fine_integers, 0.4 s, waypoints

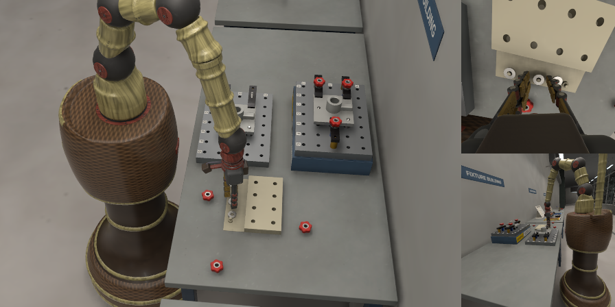R 414 -222 31, 0 1 -100, 26 -97 -1, 39. Base. Camera 494 -1280 1427, -5 67 -74, 100 8 0
41385,-22235,3145,-31084,-4057,20,3879,0,0,0

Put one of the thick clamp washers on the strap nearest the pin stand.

41368,-22229,3164,-31081,-4057,25,1680,12,-17,3
